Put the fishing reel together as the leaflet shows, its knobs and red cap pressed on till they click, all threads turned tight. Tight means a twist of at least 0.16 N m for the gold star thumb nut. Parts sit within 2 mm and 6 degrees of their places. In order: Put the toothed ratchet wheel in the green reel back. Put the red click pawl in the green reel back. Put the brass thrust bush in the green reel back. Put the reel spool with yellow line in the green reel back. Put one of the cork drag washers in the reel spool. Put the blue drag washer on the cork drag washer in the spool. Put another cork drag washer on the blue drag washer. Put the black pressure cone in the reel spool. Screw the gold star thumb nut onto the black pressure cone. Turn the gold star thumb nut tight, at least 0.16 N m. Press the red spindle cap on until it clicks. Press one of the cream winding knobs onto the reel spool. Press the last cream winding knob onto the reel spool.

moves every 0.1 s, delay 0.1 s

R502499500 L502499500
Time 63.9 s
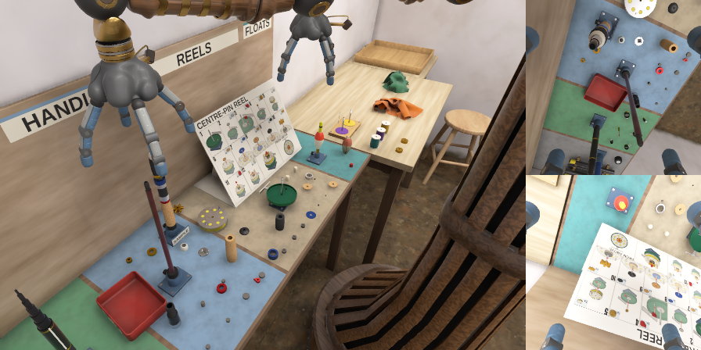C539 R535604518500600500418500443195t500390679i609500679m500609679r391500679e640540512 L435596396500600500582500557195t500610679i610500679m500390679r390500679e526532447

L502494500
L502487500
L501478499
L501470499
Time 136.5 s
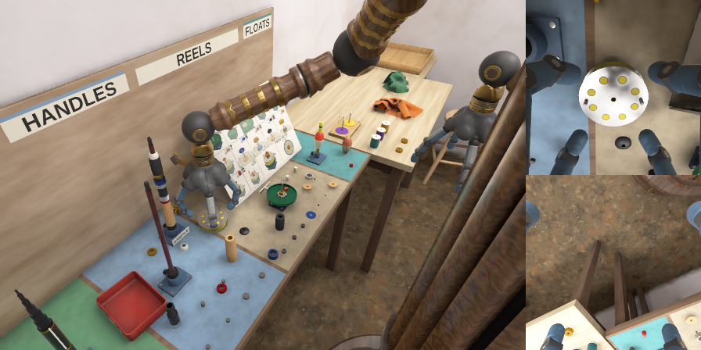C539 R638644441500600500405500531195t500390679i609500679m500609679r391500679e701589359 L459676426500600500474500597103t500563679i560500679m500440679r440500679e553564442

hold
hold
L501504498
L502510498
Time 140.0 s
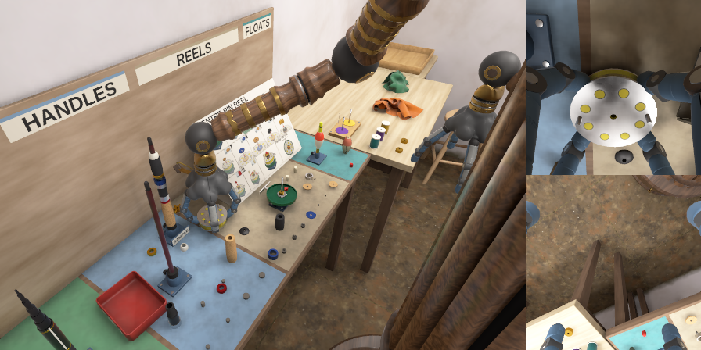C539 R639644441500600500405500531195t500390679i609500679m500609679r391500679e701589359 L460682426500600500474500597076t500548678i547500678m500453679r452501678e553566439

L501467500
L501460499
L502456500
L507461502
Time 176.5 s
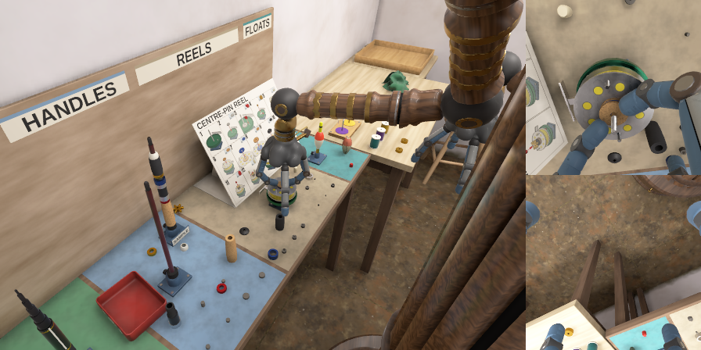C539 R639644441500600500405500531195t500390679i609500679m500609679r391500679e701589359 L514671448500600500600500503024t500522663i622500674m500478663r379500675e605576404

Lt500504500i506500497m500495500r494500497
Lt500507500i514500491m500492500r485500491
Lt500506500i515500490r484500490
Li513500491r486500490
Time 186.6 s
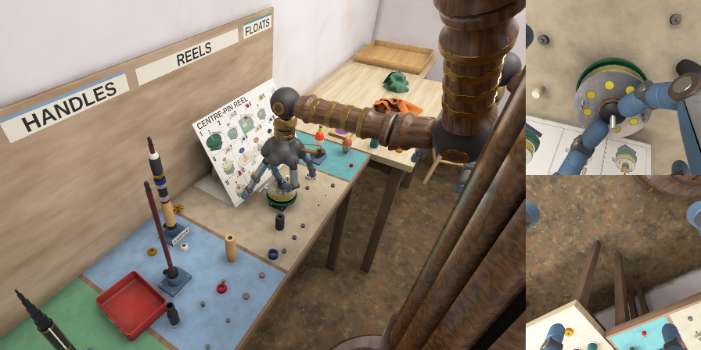C539 R639644441500600500405500531195t500390679i609500679m500609679r391500679e701589359 L514670448500600500545500411022t500520663i615500677m500478663r371500671e598587388

Lt500502500m500498500
Lt500502500m500497500
Lt500506500i513500493m500494500r493500495
Lt500508500i520500489m500493500r491500494
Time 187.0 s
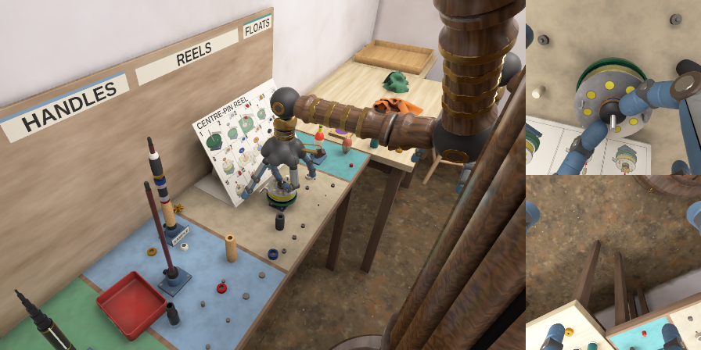C539 R639644441500600500405500531195t500390679i609500679m500609679r391500679e701589359 L514670448500600500545500411026t500522663i615500677m500476663r371500671e598587388

Li523500486r492500494
Li518500488r493500495
Li512500491
L500499499r495500496
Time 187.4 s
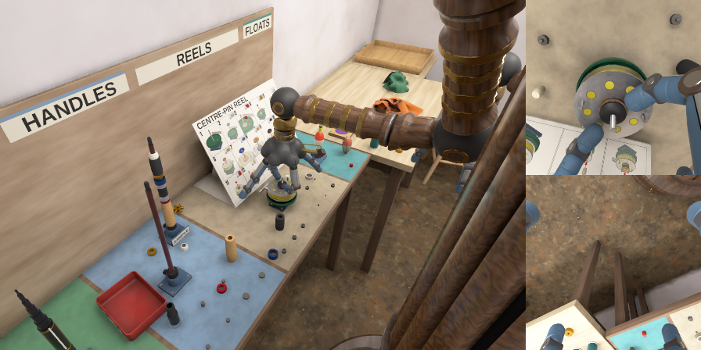C539 R639644441500600500405500531195t500390679i609500679m500609679r391500679e701589359 L514670448500600500545500411040t500530663i641500662m500470663r362500665e598587388

L500493499i503500497r493500494
L500485499m500500499
L500475499i502500498
L499467498500499500500i504500496
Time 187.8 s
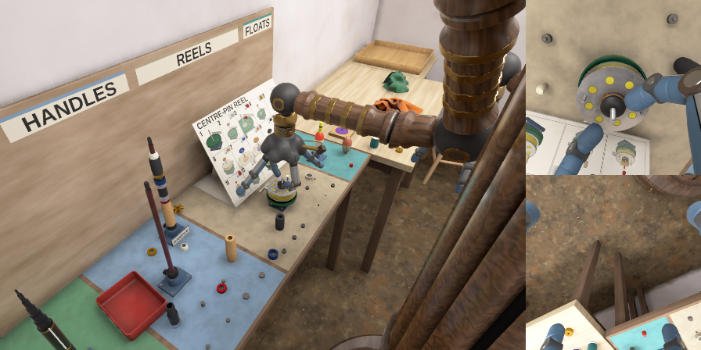C539 R639644441500600500405500531195t500390679i609500679m500609679r391500679e701589359 L514665448500600500545500411040t500530663i643500661m500470663r355500659e598587388

L498460493499494499500r499500499
L496459486499487498500
L492475476498478498500
L488494468496471497500i503500497
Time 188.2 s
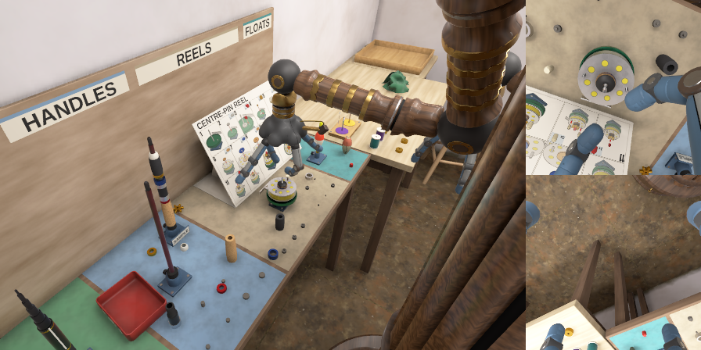C539 R639644441500600500405500531195t500390679i609500679m500609679r391500679e701589359 L513649444501600500557499418040t500530663i643500660m500470663r355500659e601584392

L484505465495467496500
L481508467495467496500r498500498
L477506468494468497500i503500497
L473501469494468498500
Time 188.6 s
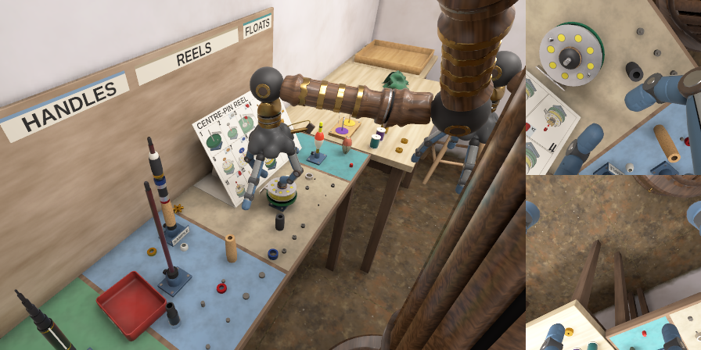C539 R639644441500600500405500531195t500390679i609500679m500609679r391500679e701589359 L506651430509600495589490455040t500530663i643500661m500470663r356500659e600580402

L468496471494467498500
L464493472493468498500i503500497
L462492474492468499500
L462492476492468499500
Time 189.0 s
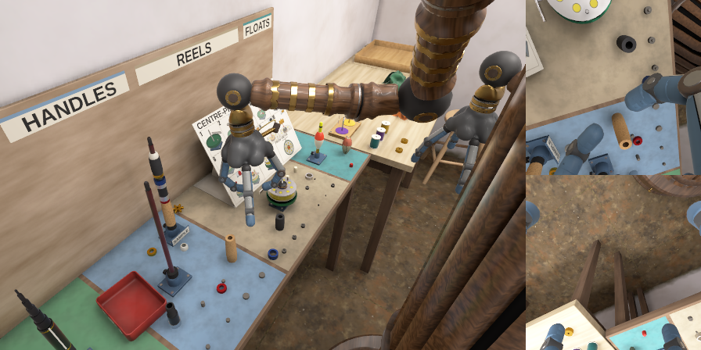C539 R639644441500600500405500531195t500390679i609500679m500609679r391500679e701589359 L491650417516598491599485504040t500530663i641500662m500470663r356500659e586579415

L463495483492469500500i503500497
L463500491491469500500
L465506503490469501500i503500497
L465511512490469501500i506500494
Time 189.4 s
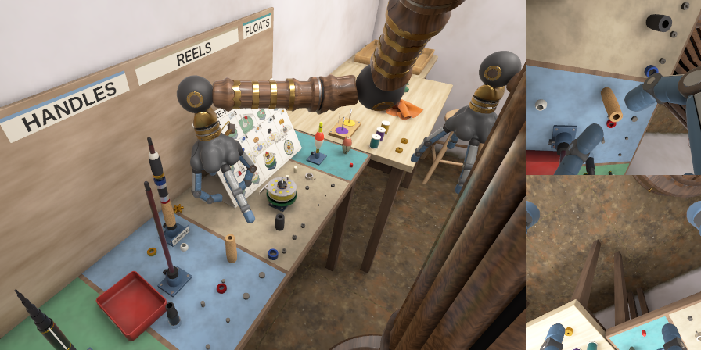C539 R639644441500600500405500531195t500390679i609500679m500609679r391500679e701589359 L477648411522597488587486547040t500530663i640500663m500470663r356500659e565578426

L467518520490471502500
L471525521491475502500
L481531517494483502500
L491534510498491502500
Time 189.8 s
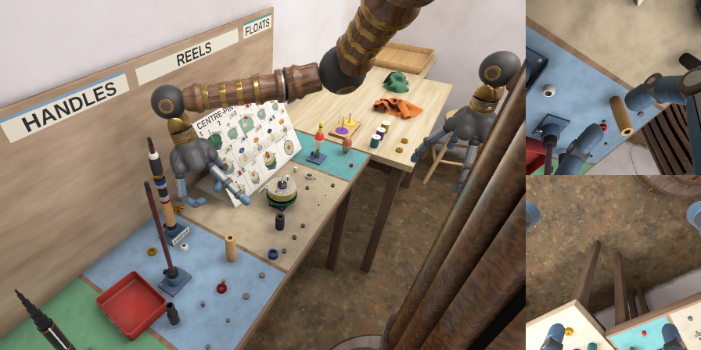C539 R638644441500600500405500531195t500390679i609500679m500609679r391500679e701589359 L461658419529594483556498583040t500530663i640500663m500470663r356500659e545572434

L498530505500497502500
L501523501
L502513500
L501504500
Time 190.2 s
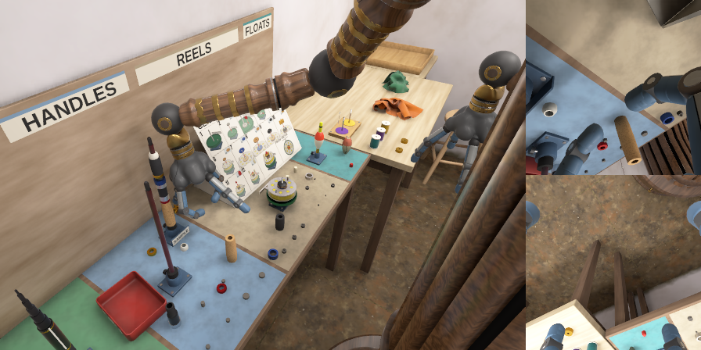C539 R639644441500600500405500531195t500390679i609500679m500609679r391500679e701589358 L460670420529594483551500586040t500530663i640500663m500470663r356500659e539573432

hold
hold
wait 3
L502499499
hold
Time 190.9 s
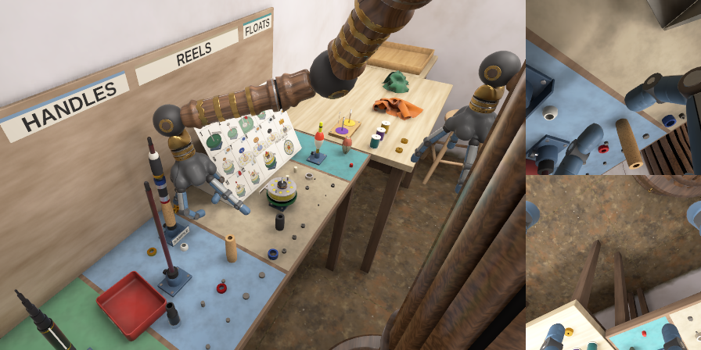C539 R639644441500600500405500531195t500390679i609500679m500609679r391500679e701589359 L460671421528595483551500586040t500530663i640500663m500470663r356500659e540573432

hold
hold
L501506499
L501514499500499500500
L501515499
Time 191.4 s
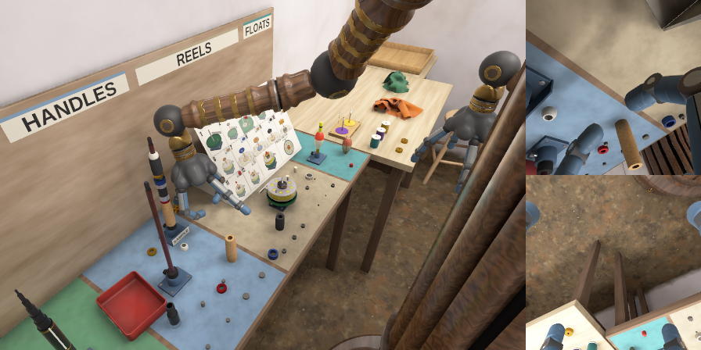C539 R639644441500600500405500531195t500390679i609500679m500609679r391500679e701589359 L460671421528595483551500586040t500530663i640500663m500470663r356500659e540574432

L500511499
L500507499
L501505498i506500495
L504505497i506500494
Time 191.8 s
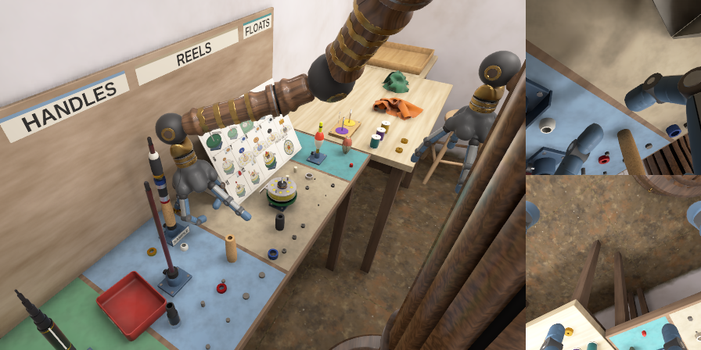C539 R639644441500600500405500531195t500390679i609500679m500609679r391500679e701589359 L460677421527595484551500586040t500530663i641500662m500470663r356500659e539575430

L506503496i506500494
L510501493
L515501491i499500501e509500501
L518500490i498500501
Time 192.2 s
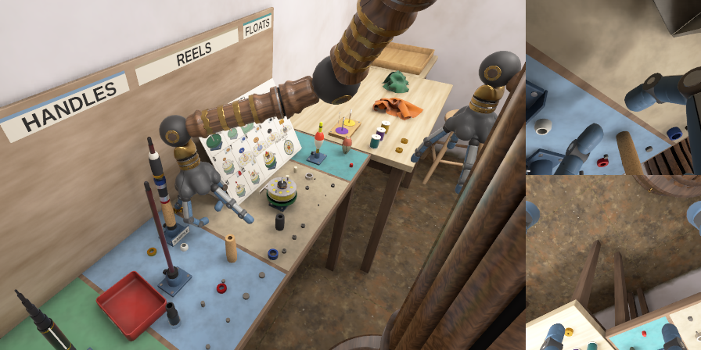C539 R639644441500600500405500531195t500390679i609500679m500609679r391500679e701589359 L462678420526595485551500586040t500530663i646500657m500470663r356500659e542576429

L518500490i499500500
L517500490i499500499
L516499491i504500496
L516498491i503500497
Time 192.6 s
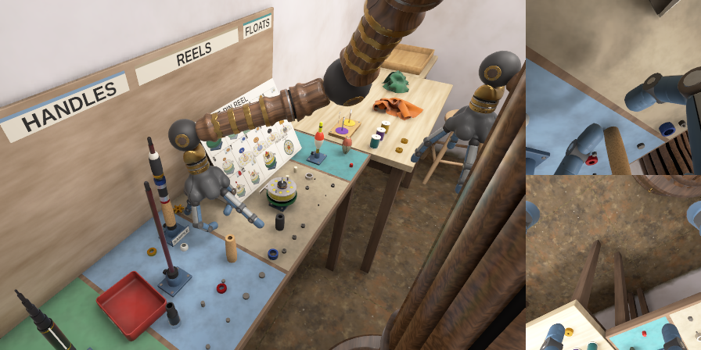C539 R639644441500600500405500531195t500390679i609500679m500609679r391500679e701589359 L469678416527595484551500586040t500530663i640500663m500470663r356500659e548577429

L516499491i503500497
L516499491
L515499491
L512499493
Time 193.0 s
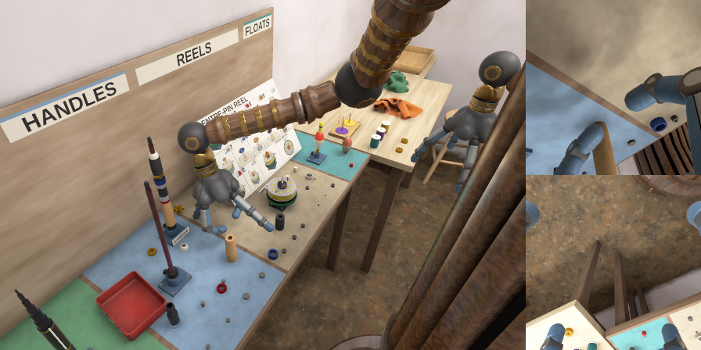C539 R639644441500600500405500531195t500390679i609500679m500609679r391500679e701589359 L476678413528595484551500586040t500530663i637500665m500470663r356500659e555577428

L508499495i506500495
L504497497
L501494499
L500488500i505500496
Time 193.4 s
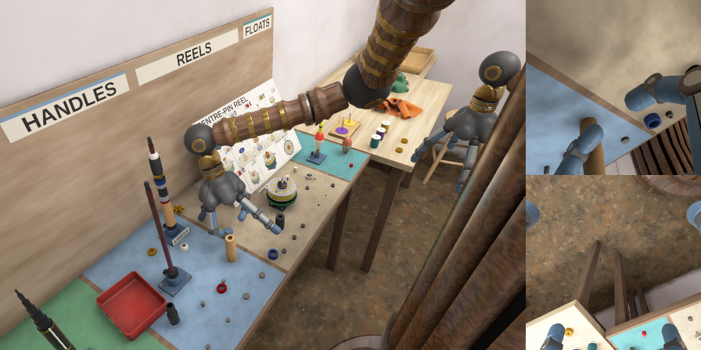C539 R639644441500600500405500531195t500390679i609500679m500609679r391500679e701589359 L480678411528595484551500586040t500530663i638500665m500470663r356500659e558577427

L500485499i505500496
L501490499i505500496
L501496498i504500496
Li503500497
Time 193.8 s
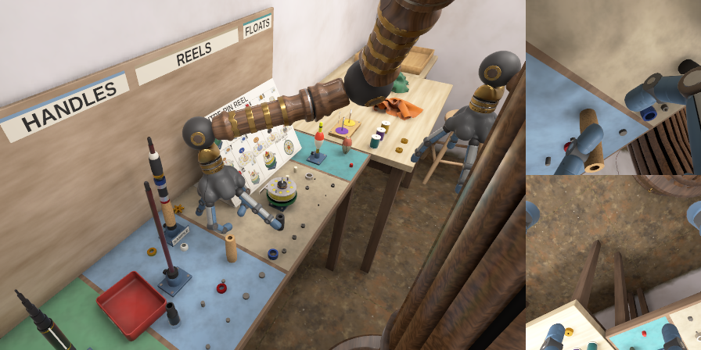C539 R639644441500600500405500531195t500390679i609500679m500609679r391500679e701589359 L480673411528595484551500586040t500530663i643500660m500470663r356500659e559576428

hold
hold
hold
L500493499
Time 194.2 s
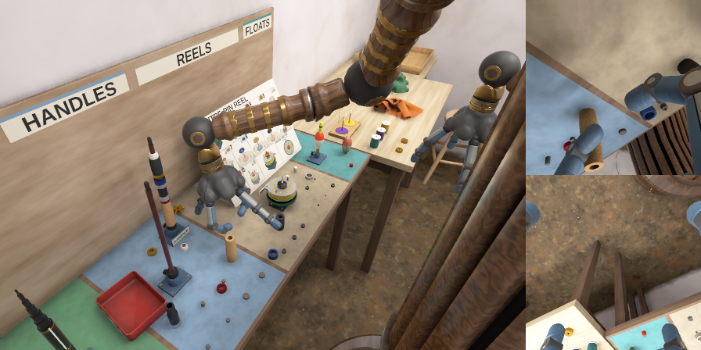C539 R639644441500600500405500531195t500390679i609500679m500609679r391500679e701589359 L480673411528595483551500586040t500530663i646500658m500470663r356500659e559576428

L498487500500499501500
L488484505500493504500
L478482510500487507500
L472480516500481510500
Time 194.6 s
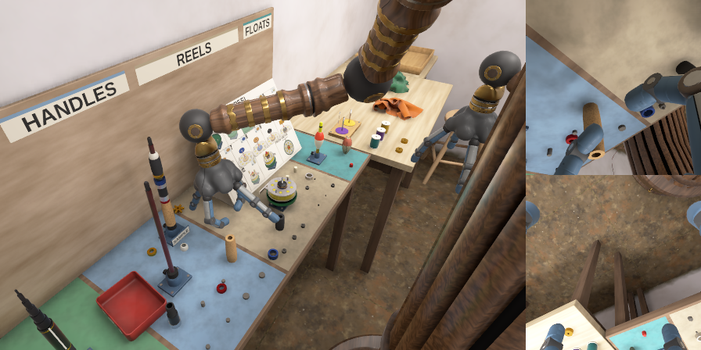C539 R639644441500600500405500531195t500390679i609500679m500609679r391500679e701589359 L476668412525596485544502590040t500530663i646500658m500470663r356500659e559575430

L470478521500477512500
L470477523501475512500e492476524
L471479523503474512500e492476523
L470493519504475512500e490483516
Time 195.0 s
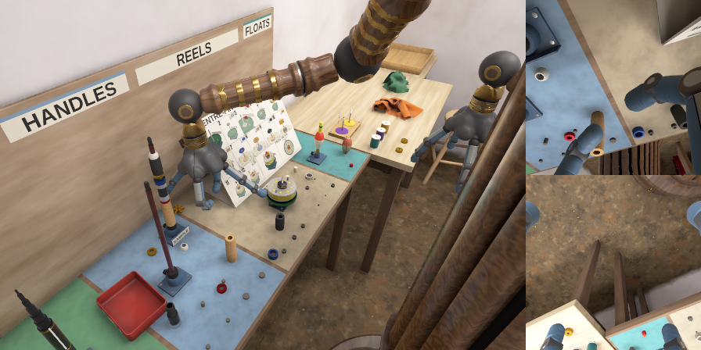C539 R639644441500600500405500531195t500390679i609500679m500609679r391500679e701589359 L462659422513599493510506599040t500530663i646500658m500470663r356500659e554567439

L470510514503478510500
L477522509503484507500
L485529506502491505500
L493535501501496503500
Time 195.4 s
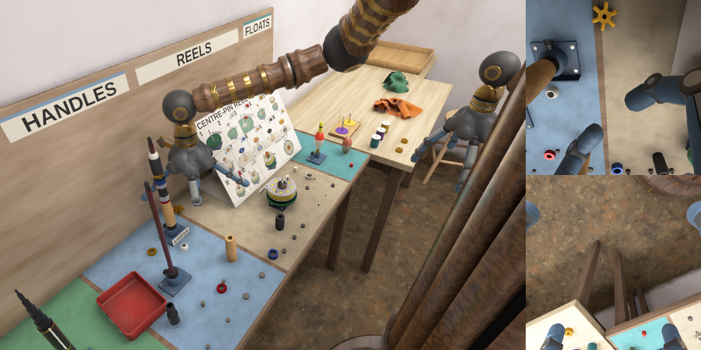C539 R638644441500600500405500531195t500390679i609500679m500609679r391500679e701589359 L450664428502600499479501598040t500530663i646500658m500470663r356500659e547562443

L499537499
L502532499501500501500
L502523499
L501512498
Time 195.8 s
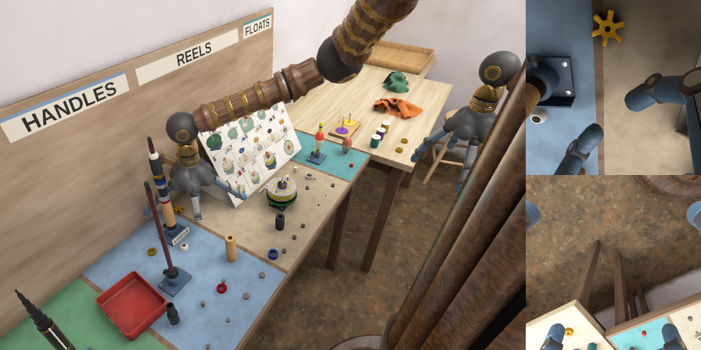C539 R639644441500600500405500531195t500390679i609500679m500609679r391500679e701589359 L449679429501600500477500597040t500530663i646500658m500470663r356500659e544567439

hold
L501499499
hold
L501497499
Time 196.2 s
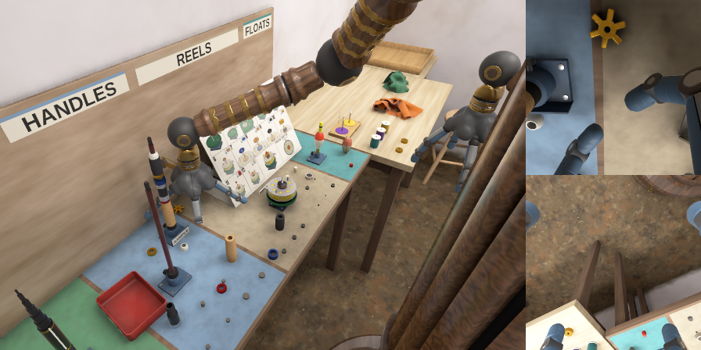C539 R639644441500600500405500531195t500390679i609500679m500609679r391500679e701589359 L449681429500600500477500597040t500530663i646500658m500470663r356500659e543568438

L500488499
L500476499
L501462499
L501453499e508482516
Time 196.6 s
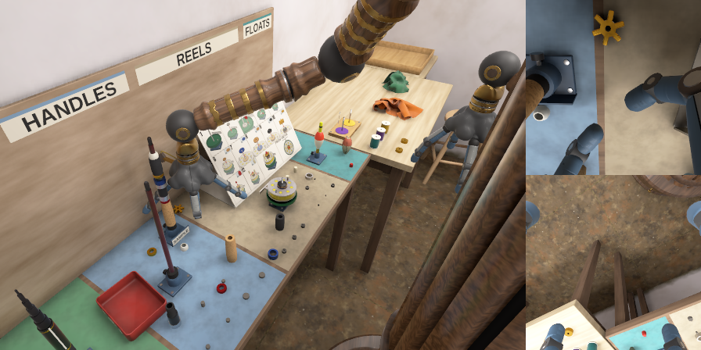C539 R638644441500600500405500531195t500390679i609500679m500609679r391500679e701589359 L449674429500600500477500597040t500530663i646500658m500470663r356500659e545567439

L501449499e507480517
L501451498e505482515
L501462499
L501474499
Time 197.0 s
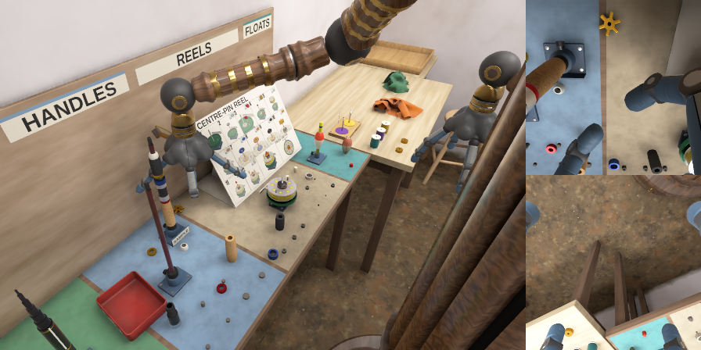C539 R639644441500600500405500531195t500390679i609500679m500609679r391500679e701589359 L449655429499600501477499597040t500530663i646500658m500470663r356500659e549559446

L502481498499501499500
L504483499499502499500
L508488498499505498500
L512497497499508497500
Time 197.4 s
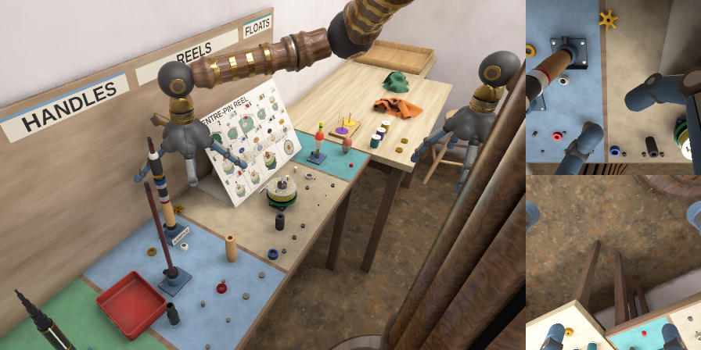C539 R638644441500600500405500531195t500390679i609500679m500609679r391500679e701589359 L450646429500600500479500598040t500530663i646500658m500470663r356500659e550556448

L517512495498513494500
L520525493497519492500
L517532489497524489500
L512533486497528487500
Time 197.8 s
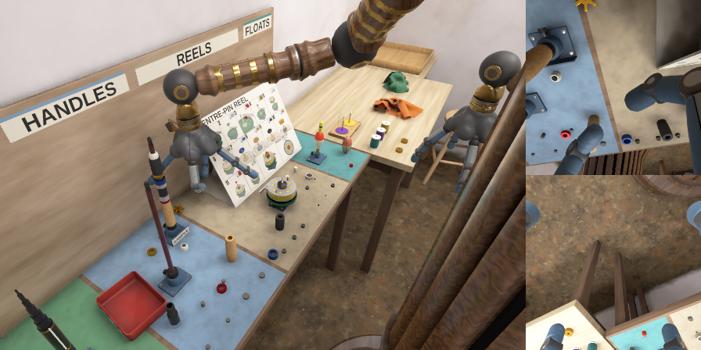C539 R639644441500600500405500531195t500390679i609500679m500609679r391500679e701589359 L457650427508600496499504600040t500530663i646500658m500470663r356500659e552560445

L506532485498530486500
L502531488500528486500
L500527492501520489500
L500520495501511494500e484506492
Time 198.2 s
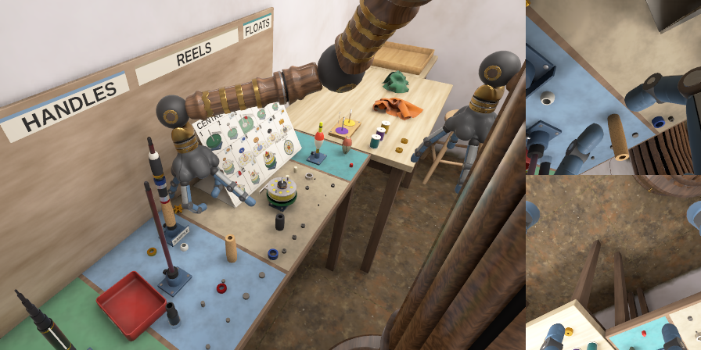C539 R638644441500600500405500531195t500390679i609500679m500609679r391500679e701589359 L461667421526595484545502589040t500530663i646500658m500470663r356500659e544571435

L500510498501504498500
hold
hold
hold
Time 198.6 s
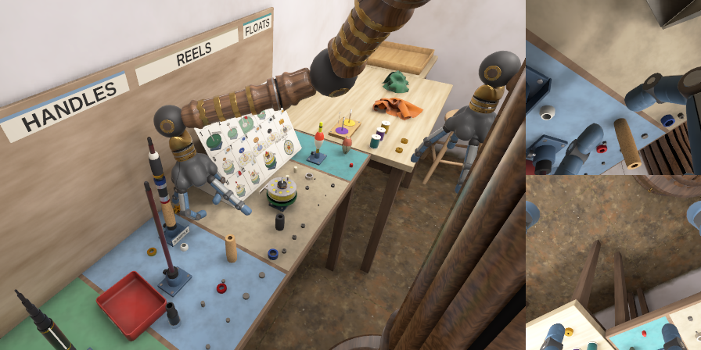C539 R639644441500600500405500531195t500390679i609500679m500609679r391500679e701589359 L461671421528594483551500586040t500530663i646500658m500470663r356500659e540572433

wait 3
L500499499
hold
hold
L500492499
L500483499
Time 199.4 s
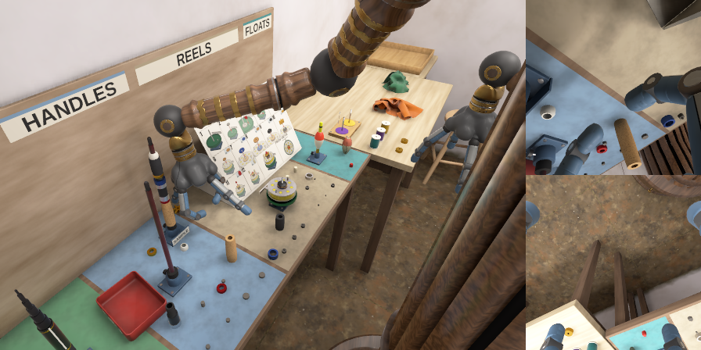C539 R639644441500600500405500531195t500390679i609500679m500609679r391500679e701589359 L460671421528595483551500586040t500530663i646500658m500470663r356500659e540572433

L501474499
L501469498
L501473499
L501481499
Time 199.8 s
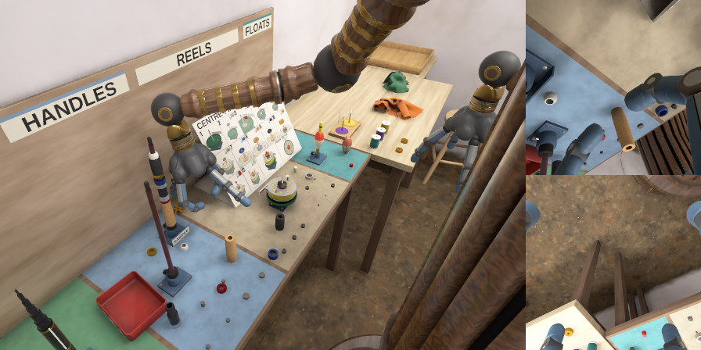C539 R639644441500600500405500531195t500390679i609500679m500609679r391500679e701589359 L460661420528595484551500586040t500530663i646500658m500470663r356500659e542571435

L500490499
L500496499
hold
hold
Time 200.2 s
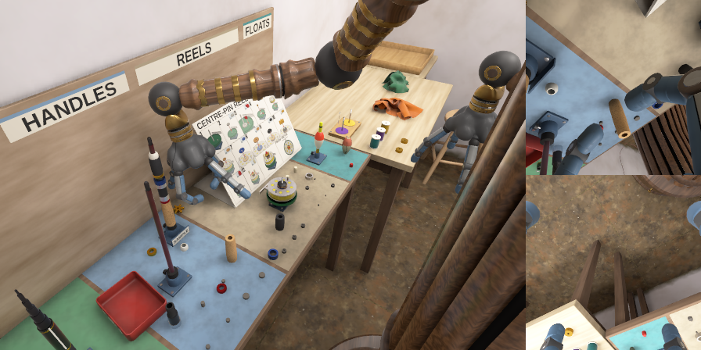C539 R639644441500600500405500531195t500390679i609500679m500609679r391500679e701589359 L460656420528595484551500586040t500530663i646500658m500470663r356500659e543569436

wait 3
L501499499
hold
hold
L501506499
L502515499
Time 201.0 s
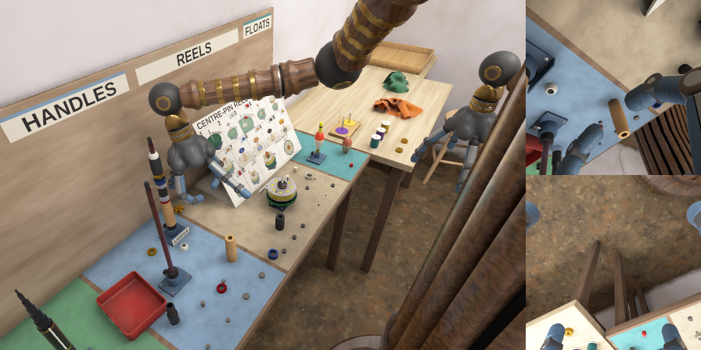C539 R639644441500600500405500531195t500390679i609500679m500609679r391500679e701589359 L460656421528595483551500586040t500530663i646500658m500470663r356500659e543569436

L501524499
L499529499e493505494
L500525498e494504495
L500517498e497503496
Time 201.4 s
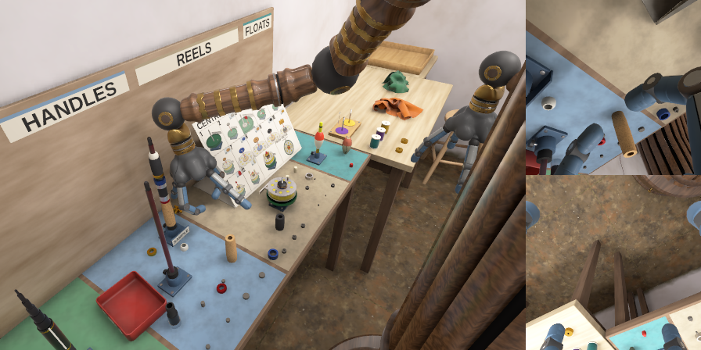C539 R639644441500600500405500531195t500390679i609500679m500609679r391500679e701589359 L460667421529594483551500586040t500530663i646500658m500470663r356500659e541572434

L500508499
hold
hold
hold
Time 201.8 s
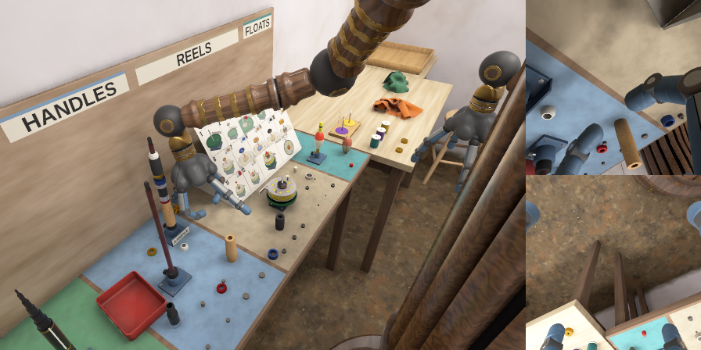C539 R639644441500600500405500531195t500390679i609500679m500609679r391500679e701589359 L460671421528594483551500586040t500530663i646500658m500470663r356500659e540572433

L500492498
L500483498
L501474499
L501469499
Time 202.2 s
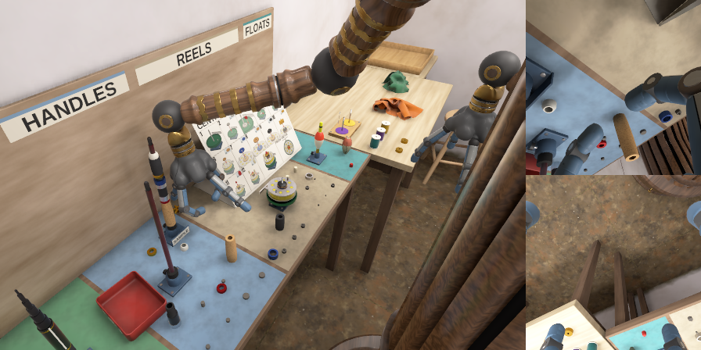C539 R638644441500600500405500531195t500390679i609500679m500609679r391500679e701589359 L460667420528595484551500586040t500530663i646500658m500470663r356500659e541572433

L501473499
L501480499
L500489499
hold
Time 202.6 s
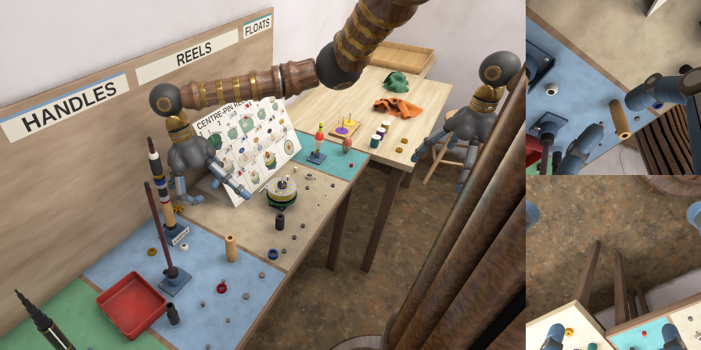C539 R639644441500600500405500531195t500390679i609500679m500609679r391500679e701589359 L460656420527595484551500586040t500530663i646500658m500470663r356500659e543570436

hold
hold
L502507499
L502515500
